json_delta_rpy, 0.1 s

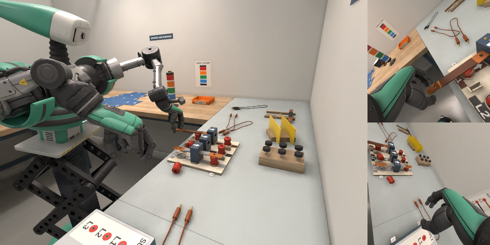R 459 -326 991, -1 0 -100, 94 34 -1, 38, tips 15 20 124, 23 73 126, 6 74 125, -10 40 66, -21 39 60. L 458 174 851, 0 0 -100, -34 -94 0, 30, tips 14 -24 125, 24 -69 126, 6 -70 126, -10 -40 66, -21 -39 59. Base. Camera 652 -686 1216, -17 92 -36, 99 16 -6

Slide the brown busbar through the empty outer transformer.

{"left": {"position": {"x": -0.5, "y": -0.8, "z": -1.0}, "grip": 0.32}}
